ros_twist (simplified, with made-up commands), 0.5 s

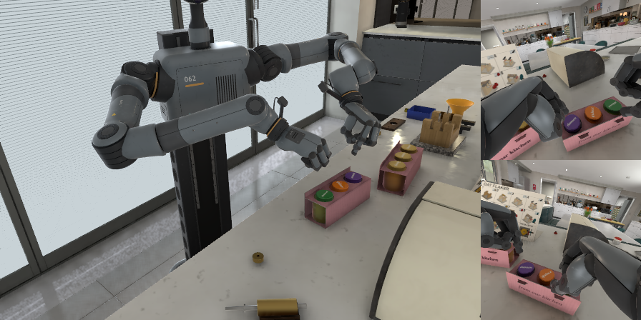R 521 146 134, 4 50 -87, 94 28 21, 0, tips 17 23 124, 23 32 84, 6 35 77, -12 33 68. L 501 268 139, 25 -39 -88, -94 -30 -14, 0, tips 23 -44 81, 23 -47 124, 6 -44 75, -13 -40 67. Base. Camera 1218 -373 587, -82 34 -45, 41 91 -5

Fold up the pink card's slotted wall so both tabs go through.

right_twist: {linear: {x: 0.026, y: -0.071, z: 0.040}, angular: {x: -0.07, y: 0.20, z: 0.00}}
right_gripper: {position: 0.064}
right_thumb: {thumb_x: 0.000, thumb_y: -0.037, thumb_z: 0.000}
right_index: {index_x: 0.009, index_y: 0.111, index_z: 0.082}
right_middle: {middle_x: 0.000, middle_y: 0.094, middle_z: 0.094}
right_ring: {ring_x: -0.008, ring_y: 0.109, ring_z: 0.106}
left_twist: {linear: {x: -0.012, y: 0.049, z: 0.045}, angular: {x: -0.09, y: 0.17, z: -0.02}}
left_gripper: {position: 0.000}
left_thumb: {thumb_x: 0.000, thumb_y: 0.000, thumb_z: 0.000}
left_index: {index_x: 0.000, index_y: 0.000, index_z: 0.000}
left_middle: {middle_x: 0.000, middle_y: 0.000, middle_z: 0.000}
left_ring: {ring_x: 0.000, ring_y: 0.000, ring_z: 0.000}
cmd_vel: {linear: {x: 0.000, y: 0.000}, angular: {z: 0.000}}
